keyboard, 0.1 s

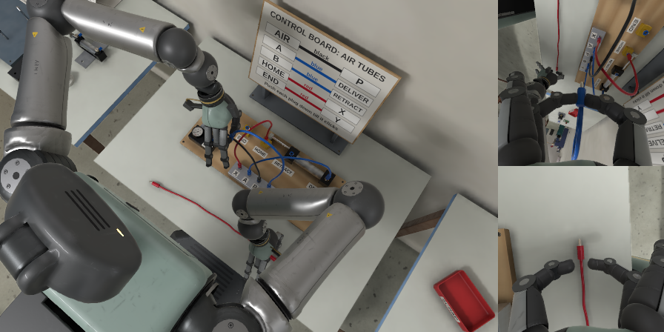R 58 1140 63, 26 92 -28, -60 -8 -80, 18, tips 0 -18 129, 23 103 129, 0 17 131, -23 101 131. L -56 861 348, 24 92 -32, 43 19 88, 6, tips 0 13 127, 23 -89 140, 0 -11 130, -23 -78 145. Base. Camera 1182, -1 95 30, 100 1 0

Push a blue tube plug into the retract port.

L> d26 r2 w6 e5 l1 x6
